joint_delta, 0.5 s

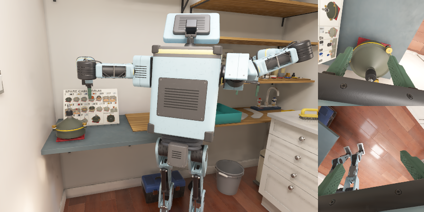R joints -20 116 28 126 108 -76 46, 326 -348 1118, 0 0 -100, 0 -100 0, 110. L joints 95 139 -87 108 92 -92 -82, 17 675 1071, 0 0 -100, -78 -63 0, 70. Torso joints 520. Base. Camera -1109 -191 1359, 92 30 -25, 31 -95 3

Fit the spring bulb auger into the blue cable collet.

R502499500500500499500500 L503471485565497515593500 B500500500
